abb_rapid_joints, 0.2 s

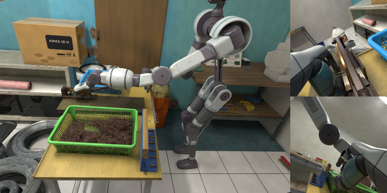R joints 19 13 -23 102 -75 58 106, 501 123 148, 2 86 -51, 15 50 85, 29, tips 21 36 153, 30 89 155, 6 81 154. L joints 67 8 -31 39 25 -46 19, 990 140 47, 6 -13 -99, -100 -4 -5, 12, tips 24 -35 133, 26 -81 135, 9 -54 92. Torso joints 536. Base. Camera 634 1310 816, -8 -85 -53, -100 5 8
T_ROB_R: MoveAbsJ [18.5,13.1,-23.0,102.0,-75.2,58.0,105.7], vmax, fine, tool0;
T_ROB_R: g_MoveTo 29.3;
T_ROB_R: Set_thumb [21.0,35.5,153.3];
T_ROB_R: Set_index [29.7,89.5,155.1];
T_ROB_R: Set_middle [6.0,80.9,154.2];
T_ROB_L: MoveAbsJ [67.3,8.2,-31.4,38.7,24.9,-45.9,18.5], vmax, fine, tool0;
T_ROB_L: g_MoveTo 11.8;
T_ROB_L: Set_thumb [23.9,-35.5,133.2];
T_ROB_L: Set_index [25.9,-81.3,135.4];
T_ROB_L: Set_middle [8.8,-54.1,92.5];
Set_torso [535.5];
Set_base [0.0,0.0,0.0];

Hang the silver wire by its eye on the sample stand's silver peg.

T_ROB_R: MoveAbsJ [17.8,12.2,-22.7,99.0,-73.8,59.3,100.0], vmax, fine, tool0;
T_ROB_R: g_MoveTo 16.8;
T_ROB_R: Set_thumb [21.0,35.5,153.4];
T_ROB_R: Set_index [29.7,77.5,154.1];
T_ROB_R: Set_middle [6.0,81.0,154.3];
T_ROB_L: MoveAbsJ [68.1,8.1,-31.3,38.2,24.9,-46.3,18.6], vmax, fine, tool0;
T_ROB_L: Set_thumb [24.0,-35.5,133.3];
T_ROB_L: Set_index [25.9,-81.3,135.3];
T_ROB_L: Set_middle [8.9,-54.1,91.9];
Set_torso [533.4];
Set_base [-0.2,0.2,0.0];
